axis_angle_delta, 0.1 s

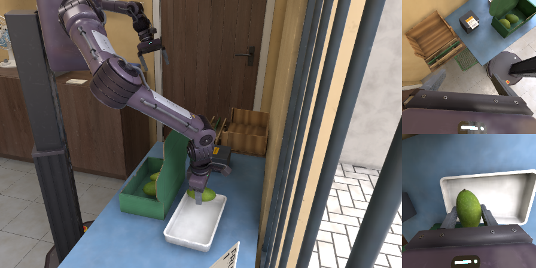R 390 -405 97, 11 15 -98, -57 -80 -19, 53. L 382 286 369, 26 -43 -86, -95 -29 -14, 110. Base. Camera 95 -1191 767, 30 84 -46, 95 -32 4

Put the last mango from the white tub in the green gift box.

right position: -1.9 -3.0 1.3; rotation: -0.50 -0.31 0.80 0.9; gripper: 5.0
left position: 0.0 0.0 0.0
base: 0.0 0.0 0.0
